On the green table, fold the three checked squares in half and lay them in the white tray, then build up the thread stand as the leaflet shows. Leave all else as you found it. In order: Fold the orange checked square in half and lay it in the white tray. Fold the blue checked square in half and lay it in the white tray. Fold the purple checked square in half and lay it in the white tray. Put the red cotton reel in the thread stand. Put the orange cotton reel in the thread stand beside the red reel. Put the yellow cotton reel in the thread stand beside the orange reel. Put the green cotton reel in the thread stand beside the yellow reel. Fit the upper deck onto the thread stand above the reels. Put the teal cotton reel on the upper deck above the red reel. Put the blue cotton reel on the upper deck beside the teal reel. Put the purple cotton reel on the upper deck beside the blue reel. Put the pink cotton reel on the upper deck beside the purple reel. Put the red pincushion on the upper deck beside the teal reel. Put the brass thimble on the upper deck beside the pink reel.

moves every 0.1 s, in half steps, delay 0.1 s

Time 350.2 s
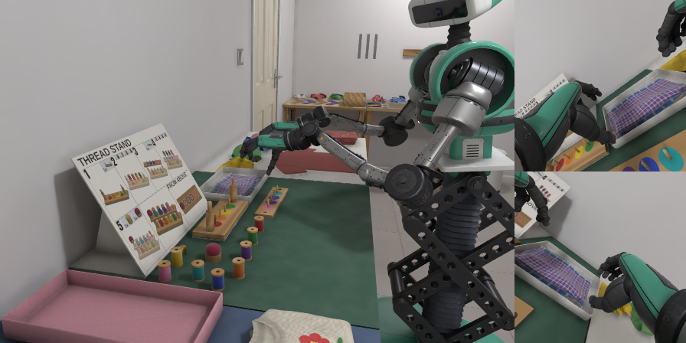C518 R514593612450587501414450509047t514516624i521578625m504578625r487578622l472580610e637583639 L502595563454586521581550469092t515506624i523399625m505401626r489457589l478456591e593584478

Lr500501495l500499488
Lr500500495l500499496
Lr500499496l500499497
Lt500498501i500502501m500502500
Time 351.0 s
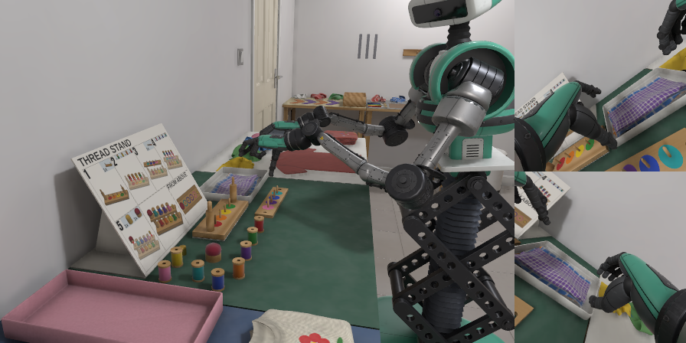C518 R515592613450587502414450509047t514516624i521578625m504578625r487578622l472580610e638583639 L503595562456587521581549468096t515510624i524397625m506396625r490460566l478461559e593584477

R533480515502504496500 L519500456491514486500t500496501i500500499m500504500r500500501l501500500
R538478518501506494500 L520498448489516486500t500495500i500501499m500506500r500500501e488464435
R545478523502506493500e526486528 L519498441487516484500t500492499i500505498m500509499l500500501
R547474523502506493500 L518500439488518482500t500492499i500504498m500511500
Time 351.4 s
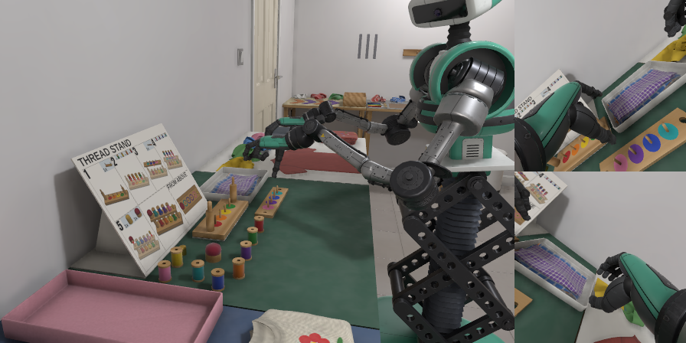C518 R521589615453588504413452511047t514516624i521578625m504578625r487578622l472580610e642582642 L506595554464591519582541459087t515504625i523404627m506400625r490460566l479461559e592579467

R548474528502506493500 L512500439488520482500t500496500i500504498m500506500r500500499
R548476528501506494500 L506502441487522484500t500495500i500506499m500505500
R545476530501506494500 L501502438489522486500t500495500i500505500m500505500
R545476530501506494500 L495504434490524488500i500505500
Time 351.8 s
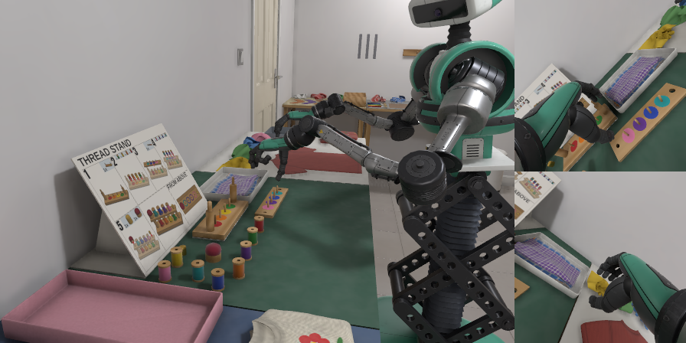C518 R531584621456590507411456515047t514516624i521578625m504578625r487578622l472580610e648579647 L509595542477596515579527445072t515496624i523410625m506410625r490460566l479461560e590570454

R546478532499504496500 L491504432491524489500t500499500i500501500m500501500
R546476535499504496500 L488508432490524490500t500494500i500504500m500503500r500500499l500500499
R546476535499504496500 L487508433490526490500t500497500m500503500r500499500l500501500
R546476535499506496500 L485512435490526490500t500496500i500502500l500500499
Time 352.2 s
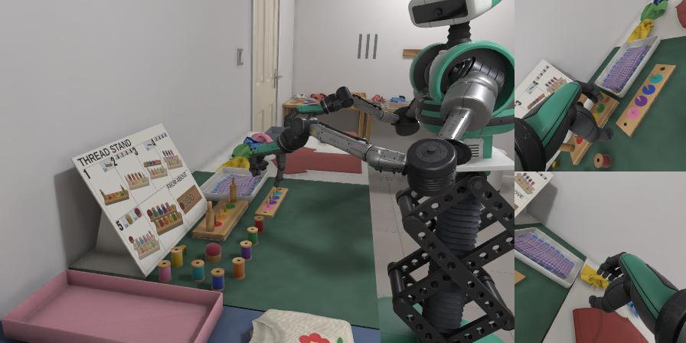C518 R540580627459591508411458518047t514516624i521578625m504578625r487578622l472580610e655575653 L508596528487598511570517431063t515492624i523415625m506414625r490460566l479461560e590561446

R549478535501506494500 L484514439491524489500t500501500m501500500r500500501l501500500
R552478535501506494500 L483514444488524489500t500499500i500501500m500501500
R555478535499506496500 L486516452490522490500t500494500i500504500m500503500r500500499
R557478536499506496500 L488518460492520494500t500497500i500503500r499500500
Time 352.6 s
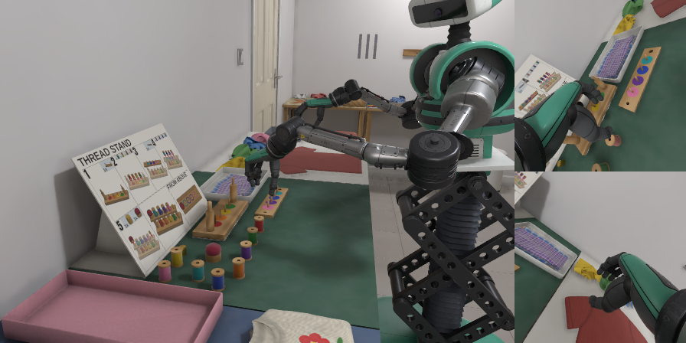C518 R550575634462592509410461521047t514516624i521578625m504578625r487578622l472580610e664569658 L506599515495600506558508419058t515489624i523417625m506416625r490460566l479461559e589557444

R562478535499508496500 L491520464493514495500t500497500r500500499
R561480533498510494500 L492522471495512497500t500501500r500500501
R544488526 L494526477496508498500t500498500i500501500m500501500r501500500
L493524482497506500500t500501500m500502500
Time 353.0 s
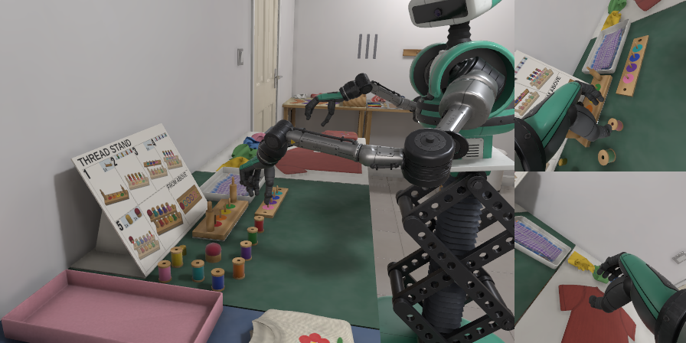C518 R562571641465593510411463526047t514516624i521578625m504578625r487578622l472580610e677564659 L504603508500600501549501413051t515485624i523420625m506419625r490460566l479461559e587557446

L496516488499504498500
R498500501 Lt500501500r499500500
hold
hold
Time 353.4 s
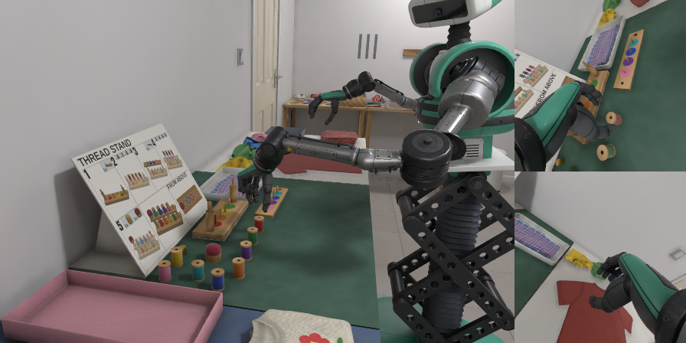C518 R565570642466593510411464527047t514516624i521578625m504578625r487578622l472580610e679564658 L503607505501600501545500411050t515486624i523421625m506421625r491460566l479461559e587558447

hold
hold
R498506501e494522489 L500498500e499502496
R498518501e485562469 Le498508494
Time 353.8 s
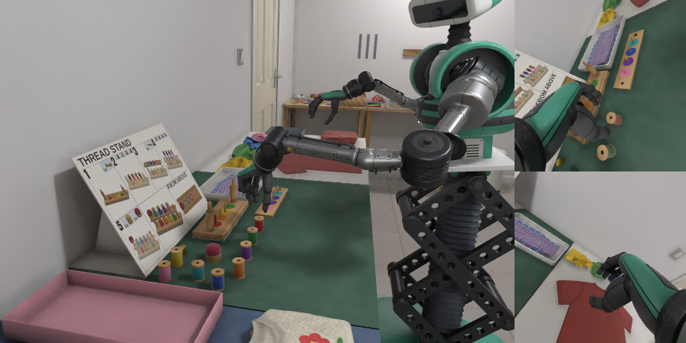C518 R565570643466593510411465527047t514516624i521578625m504578625r487578622l472580610e679564658 L503607505501600501546500411050t515486624i523421625m506421625r490460566l479461559e587558447

R497534500500500497500e485572469 L500498500e495516491
R494544499499500496500e487556484 Le494522489
R496552501499500496500e492542499 Le494524489
R496560501498500494500e496542501 L502498499e493528488
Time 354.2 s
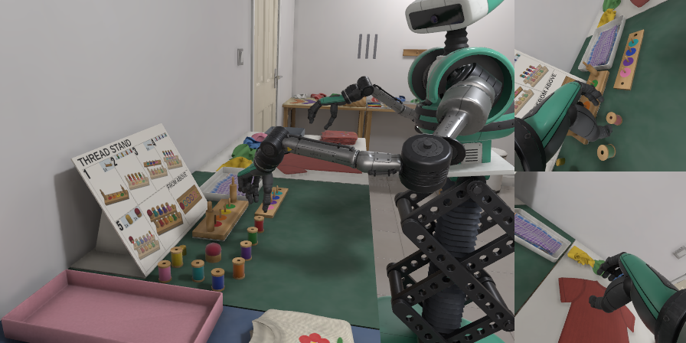C518 R564576643468594510410466527047t514516624i521578625m504578625r487578622l472580610e677575653 L503606506500600501546500411050t515486624i523421625m506421625r490460566l479461559e586560445

R496564501498500494500e494544502 Le493530488
R496562501499500496500e494542502 L500496500e491528489
R497558503499500496500e497540503 L501502502e491528492
R498548501499500496500e496532501 L500500500e492524494
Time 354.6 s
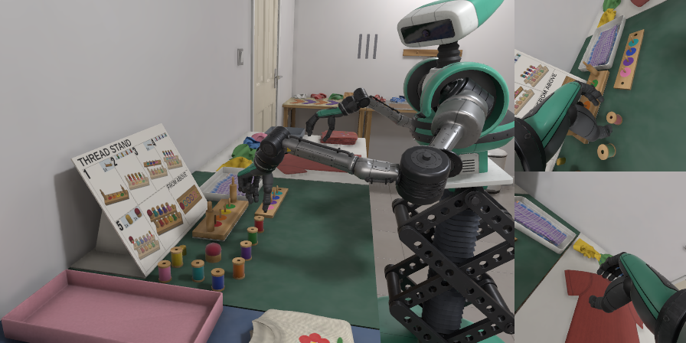C518 R564589643471595509409470528047t514516624i521578625m504578625r487578622l472580610e676584654 L503607505500600500546500411050t515486624i523421625m506421625r490460566l479461559e584566443

R498536501499500496500e496524501 Le495518497
R499522498e497516500 L502500499
R500510500
hold
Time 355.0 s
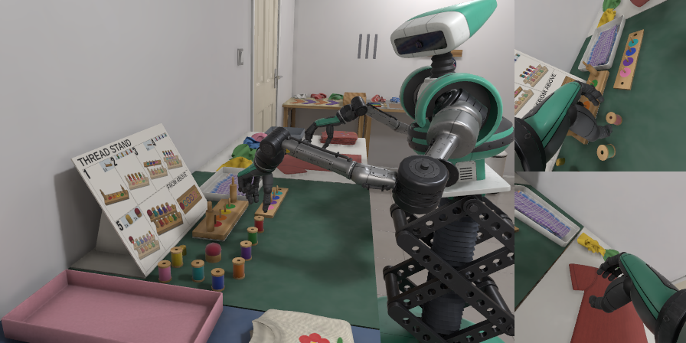C518 R563597643474596508408473528047t514516624i521578625m504578625r487578622l472580610e675589654 L503607505500600501546500411050t515486624i523421625m506421625r490460566l479461559e583570442

L500500500
hold
hold
L499516498498502501500t500499500i500501500
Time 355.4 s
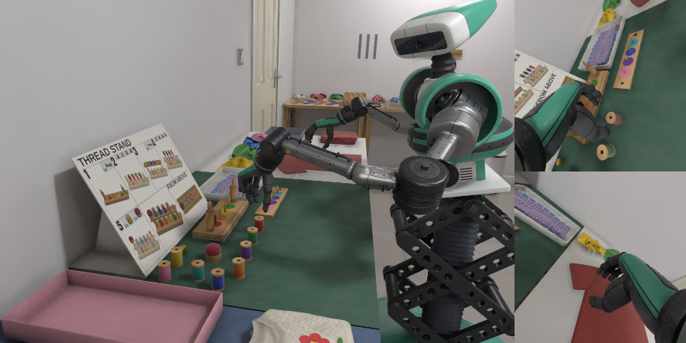C518 R563598643474596508408473528047t514516624i521578625m504578625r487578622l472580610e675589654 L503607505500600501546500411050t515486624i523421625m506421625r490460566l479461559e583570442

L497530497i501500500
L497540497t500495500i500502500m500503500r500500499
L497540497500502500500t500498500i500502500m500502500r501500500
L499540498t500497500
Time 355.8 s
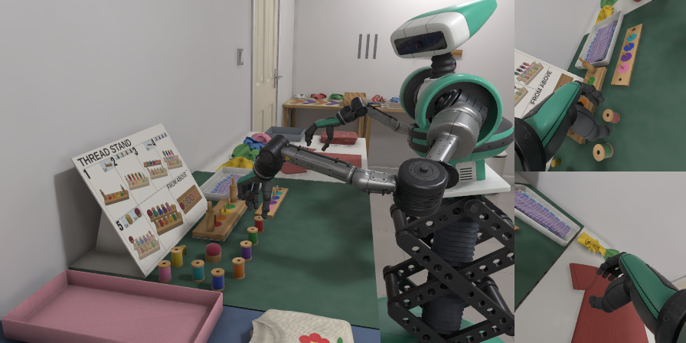C518 R563598643474596508408473528047t514516624i521578625m504578625r487578622l472580610e675589654 L503612505500600500545500411046t515483624i524422625m506422625r490460566l479461559e584572442

L500538500t500491499i500505500m500504499r500500498l500500499
L500524500t500498500i500501500m500501500r499500500l499500500
Lt500502500l500500501
Lr500500501l500500501
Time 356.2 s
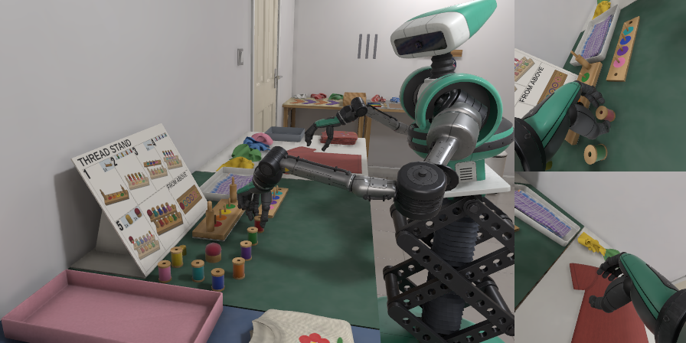C518 R563598643474596508408473528047t514516624i521578625m504578625r487578622l472580610e675590654 L502619505500600500544500410039t515478624i524425625m506425625r490460565l478461559e584574443

hold
L500500500
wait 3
L500502500
hold
hold
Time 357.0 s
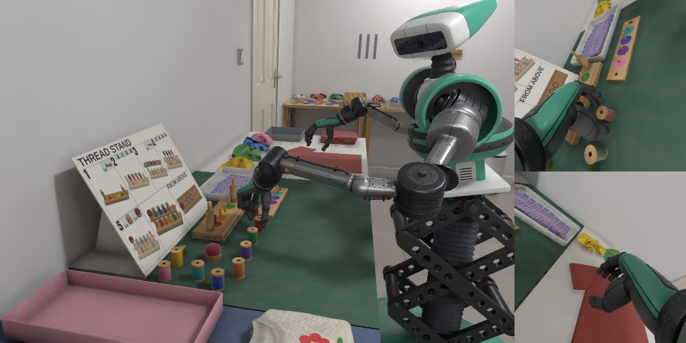C518 R563598643474596508408473528047t514516624i521578625m504578625r487578622l472580610e675589654 L502619505500600500544500410044t515482624i524424625m506424625r490460566l479461560e584574443

hold
Lt500497500i500503500m500503500
Lt500495500i500505500m500505500
Lt500495500i500505500
Lt500495500i500505500m500505500
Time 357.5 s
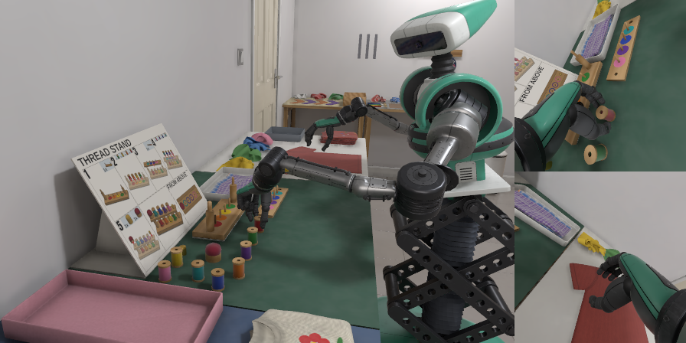C518 R563598643474596508408473528047t514516624i521578625m504578625r487578622l472580610e675589654 L502619505500600500544500410037t515479624i524427625m506428625r490460566l479461560e584574443

Lt500496500i500505500m500505500
Lt500496500i500505500m500505500
Lt500496500i500505500m500505500
Lt500496500i500505500m500505500
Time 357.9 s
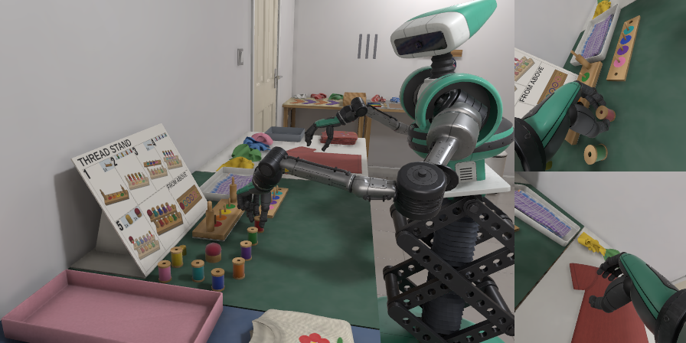C518 R563598643474596508408473528047t514516624i521578625m504578625r487578622l472580610e675589654 L502619505500600500544500410026t515474624i524433625m506433625r490460566l479461560e584574443

Lt500496500i500505500m500505500
Lt500501500i500501500m500505500
Lt500501500m500505500
Lt500497499i500502499m500500499
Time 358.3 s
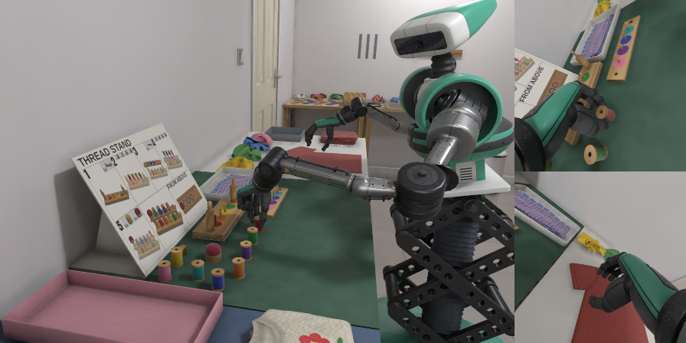C518 R563598643474596508408473528047t514516624i521578625m504578625r487578622l472580610e675589654 L502619505500600500544500410021t515474625i524436626m506439626r490460566l479461560e584574443

Lt501486497i499507498m500503498r500500499l500500499
Lt502477494i499511497m500506497r500500497l501500497
Lt503473491i498514496m500511495
Lt503475491i498515495r500500497l501499497
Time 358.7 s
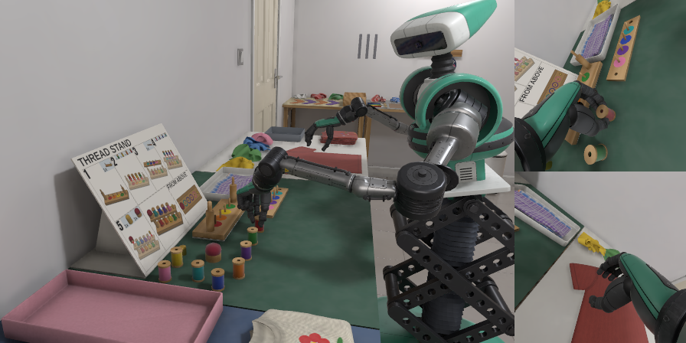C518 R563598643474596508408473528047t514516624i521578625m504578625r487578622l472580610e675589654 L502619505500600500544500410017t515470624i524436626m506440625r490460564l479461558e584574443

Lt503475491i497516495m499512495r500500497l501500497
Ll500500498
Lr500500497l500500498
hold
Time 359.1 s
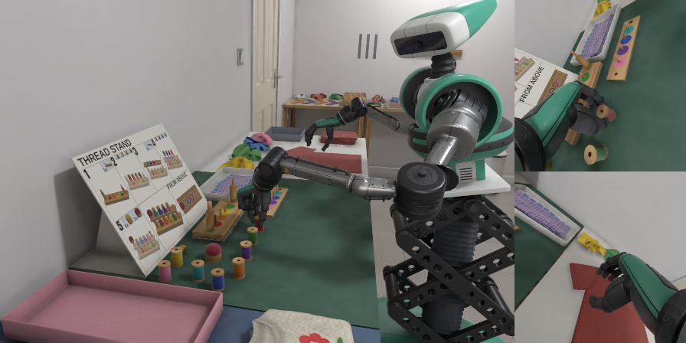C518 R563598643474596508408473528047t514516624i521578625m504578625r487578622l472580610e675589654 L502619505500600500544500410016t515470624i524437626m505441625r490460560l479461554e584574443

Lm500510495r500499497l500499498
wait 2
L501490502r499499498l500499498
L501480502
L500468500
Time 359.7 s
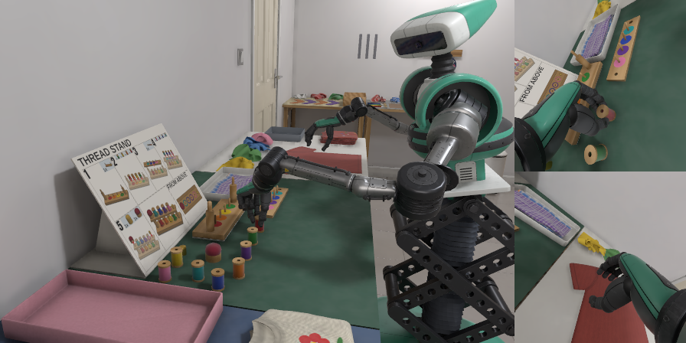C518 R563598643474596508408473528047t514516624i521578625m504578625r487578622l472580610e675590654 L502619505500600500544500410016t515470624i524437626m506441625r490459557l478459552e584574443

L497460500i497516494r500498499l500499500
L487454500502500499500
L477454501503500497500
L463460499503500495500
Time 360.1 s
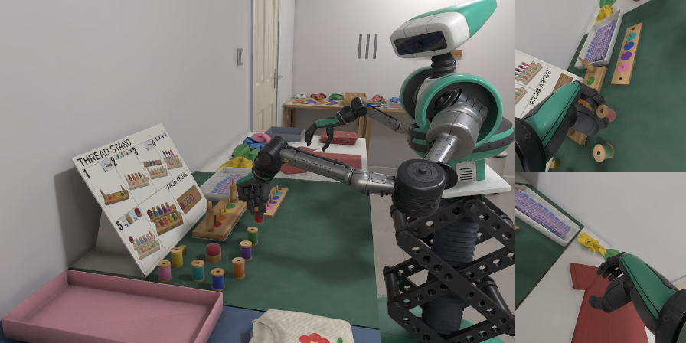C518 R563598643474596508408473528047t514516624i521578625m504578625r487578622l472580610e675589654 L501611505500600500544500410016t515470624i524437626m506442625r490457556l478458551e583572443

L453466497505500496500
L449476498503500497500
L448486496
L446494497
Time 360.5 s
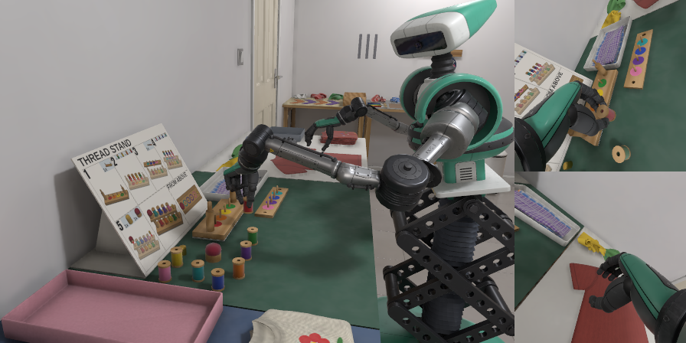C518 R563598643474596508408473528047t514516624i521578625m504578625r487578622l472580610e675589654 L493604505503600503544502410016t515470624i524437626m506442624r490457556l478458551e576571450

L442496495
L443496497t504475491
L445498496
L451502496
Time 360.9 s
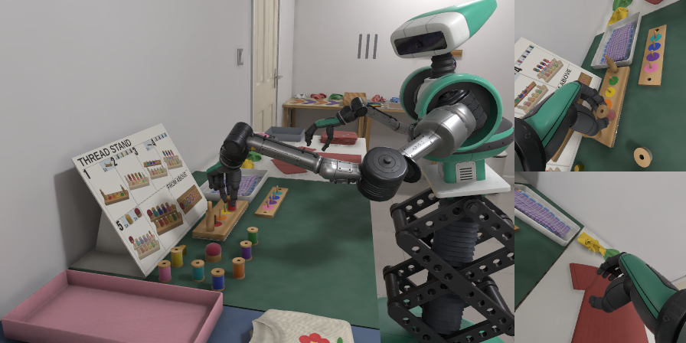C518 R563598643474596508408473528047t514516624i521578625m504578625r487578622l472580610e675589654 L482604504503600503544502410016t515470624i524437626m506442624r490457556l478458551e567569459

L456508497
L466510499
L477512501
hold
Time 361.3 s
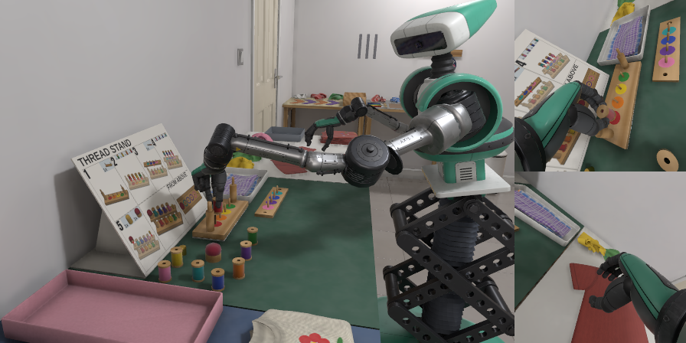C518 R563598643474596508408473528047t514516624i521578625m504578625r487578622l472580610e675589654 L473605504504600503544501410016t515470624i524437626m506442624r490457556l478458551e561565468

L496502498
hold
hold
hold
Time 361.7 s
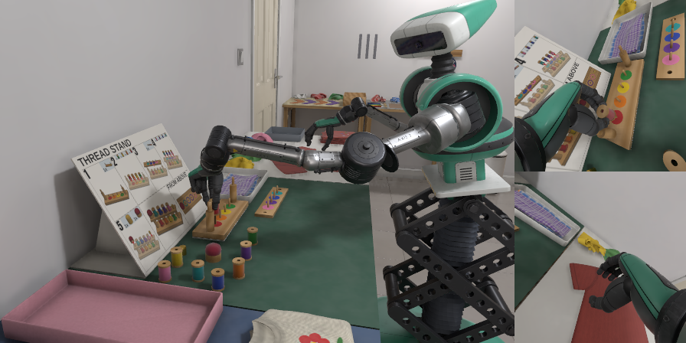C518 R563598643474596508408473528047t514516624i521578625m504578625r487578622l472580610e675589654 L472606504503600503544501410016t515470624i524437626m506442624r490457556l478458551e560564470

L503502503
hold
L503502503
hold
hold
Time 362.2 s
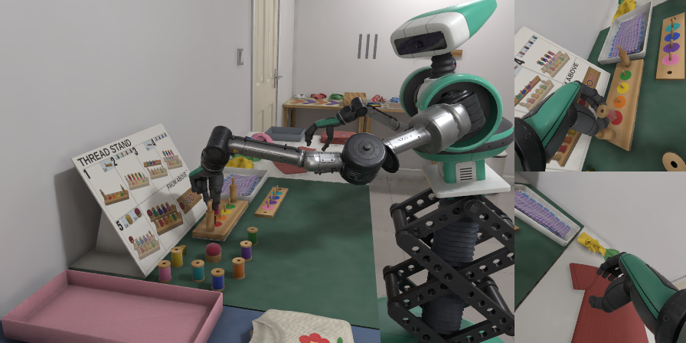C518 R563598643474596508408473528047t514516624i521578625m504578625r487578622l472580610e675589654 L472606504503600503544501410016t515470624i524437626m506442624r490457556l478458551e560565470

hold
L500500500
L500502500
L500504500i497517494m500509496
L500504500
L500504500
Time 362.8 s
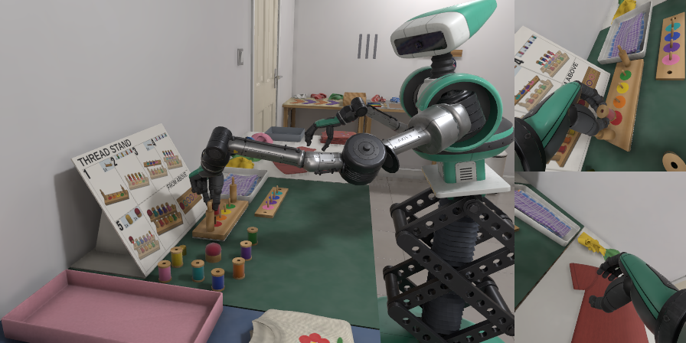C518 R563598643474596508408473528047t514516624i521578625m504578625r487578622l472580610e675589654 L472607504503600503544501410016t515470624i524437626m506442624r490457556l478458551e560565470

L500504500
L500504500
L500504500
L500506500
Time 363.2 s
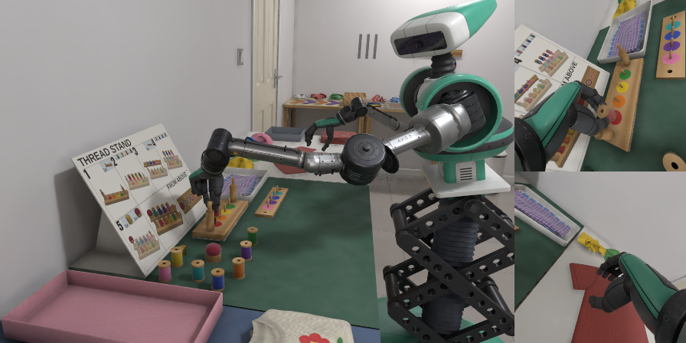C518 R563598643474596508408473528047t514516624i521578625m504578625r487578622l472580610e675589654 L472608504503600503544501410016t515470624i524437626m506442625r490457556l478458551e560565470

L500508500
L500510500
L500510500
L500508500
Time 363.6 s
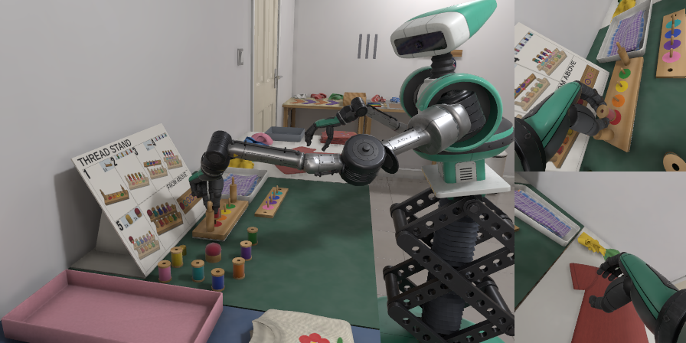C518 R563598643474596508408473528047t514516624i521578625m504578625r487578622l472580610e675589654 L472610504503600503544501410016t515470624i524437626m506442625r490457556l478458551e560566471

L500508500
L502508499
L502510499
L500508500
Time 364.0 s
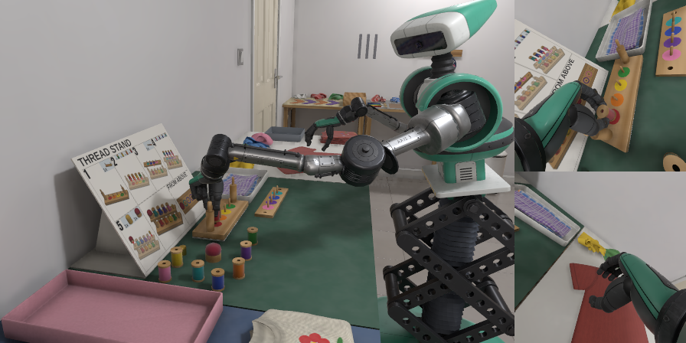C518 R563598643474596508408473528047t514516624i521578625m504578625r487578622l472580610e675589654 L472612504503600503544501410016t515470624i524437626m506442625r490457556l478458551e560566471

L500506500
L500506500
L500506500
hold
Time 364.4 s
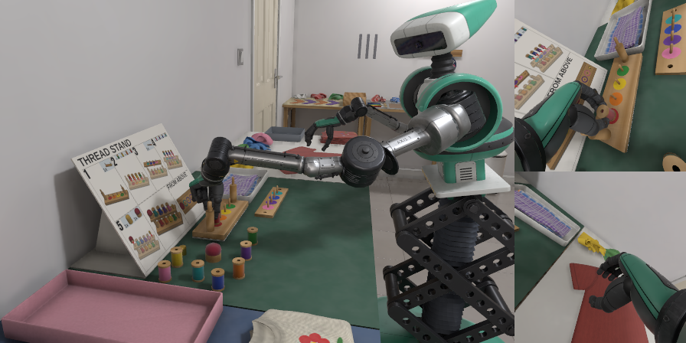C518 R563598643474596508408473528047t514516624i521578625m504578625r487578622l472580610e675589654 L472613504503600503544501410016t515470624i524437626m506442625r490457556l478458551e561567471

L500504500
hold
hold
L500500500
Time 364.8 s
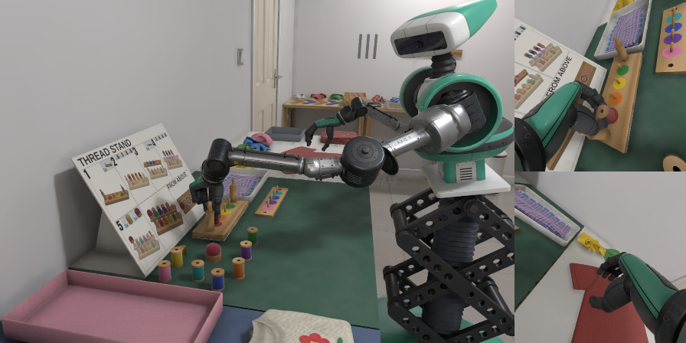C518 R563598643474596508408473528047t514516624i521578625m504578625r487578622l472580610e675589654 L472614504503600503544501410016t515470624i524437626m506442625r490457556l478458551e561567471

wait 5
Lt502486496i499510497m500505498
Lt500499500i500501500m500501500
Lt500501500i500499500m500499500
Lt500501500i499498500m500498500
Lt500501500i499498500m500498500
Lt500502500i500498500m500497500
Lt500507499i500493499m500490500r500501502l500501501
Lt500508499i500492499m500488500r500502506l501502505
Lt500505500r500501504l500501503
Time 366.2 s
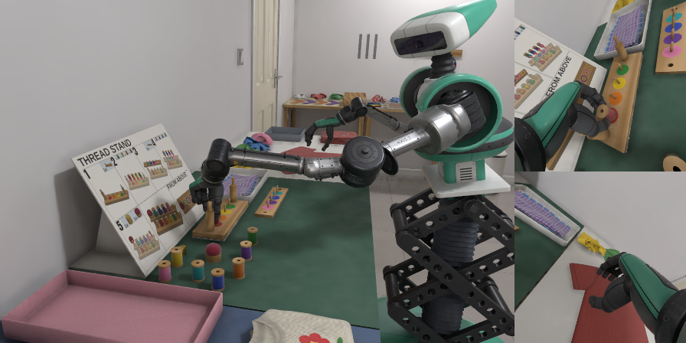C518 R563598643474596508408473528047t514516624i521578625m504578625r487578622l472580610e675590654 L472614504503600503544501410026t515475625i524432626m506436625r490457556l478458551e561567471

Lr500503504l501502505
Lr500502504l500500503
hold
Ll500500502
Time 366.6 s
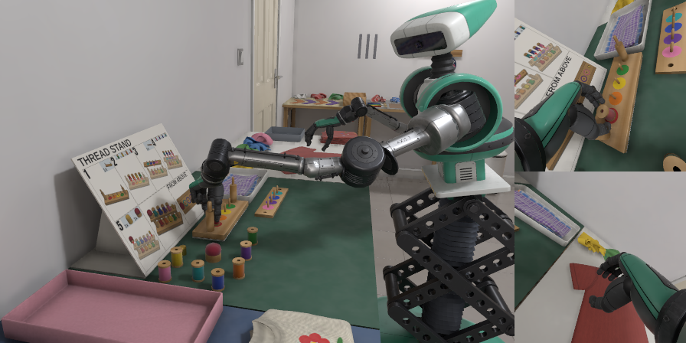C518 R563598643474596508408473528047t514516624i521578625m504578625r487578622l472580610e675589654 L472614504503600503544501410039t515480625i524426625m506427625r490461562l478460557e561567471

Lr500500502
Lr500499502
hold
Ll501500501
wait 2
L502490499
L502480499
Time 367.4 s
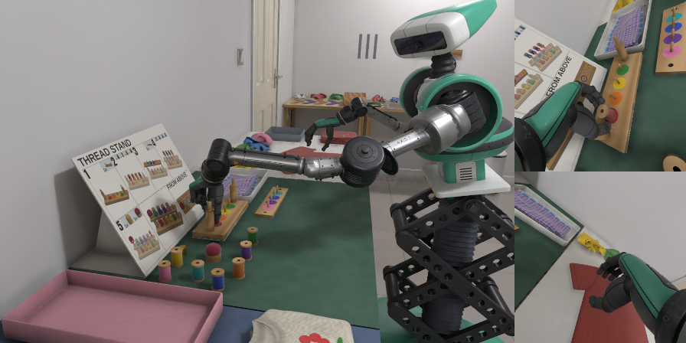C518 R563598643474596508408473528047t514516624i521578625m504578625r487578622l472580610e675589654 L472614504503600503544501410039t515480625i524426625m506427625r490460566l479460560e561567471

L500468500
L501460502t500501499m500499500
L507448499
L515442496500498500500t500502500i500499500m500498500
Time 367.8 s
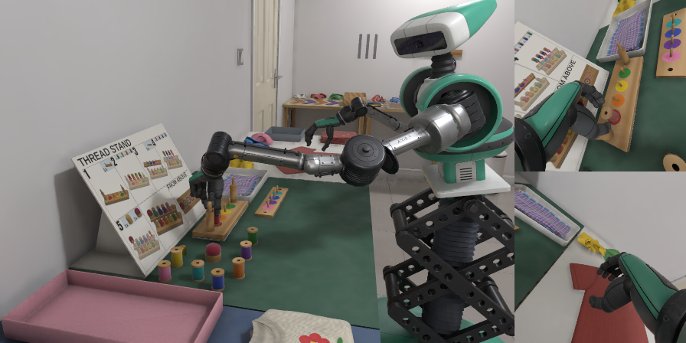C518 R563598643474596508408473528047t514516624i521578625m504578625r487578622l472580610e675589654 L472609504503600503544501410039t515480624i524426625m506427625r490460566l479460560e560566470

L523446487500494500500
L528456474498488501500i500498500m500498500
L533468455497482503500
L533478439497478503500
